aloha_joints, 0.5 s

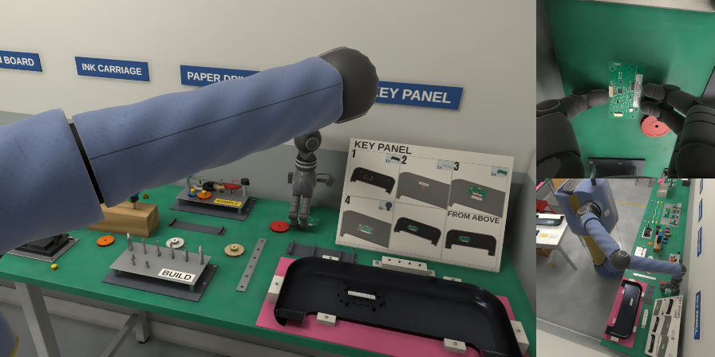R joints 101 40 -125 75 -66 15 -59, 897 -439 3, -1 0 -100, -100 -8 1, 48, tips 0 -36 159, 15 35 160, -15 35 160. Torso joints 648. Base. Camera -143 -681 680, 84 29 -45, 33 -94 2
[1.771, 0.696, -2.176, 1.303, -1.153, 0.266, -1.037, 0.32, 0.000, -0.036, 0.159, 0.015, 0.035, 0.160, -0.015, 0.035, 0.160, 0.648, 0.000, 0.000, 0.000]

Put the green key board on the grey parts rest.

[1.770, 0.696, -2.177, 1.303, -1.152, 0.266, -1.038, 0.19, 0.000, -0.027, 0.157, 0.015, 0.027, 0.158, -0.015, 0.027, 0.158, 0.647, 0.000, 0.000, 0.000]
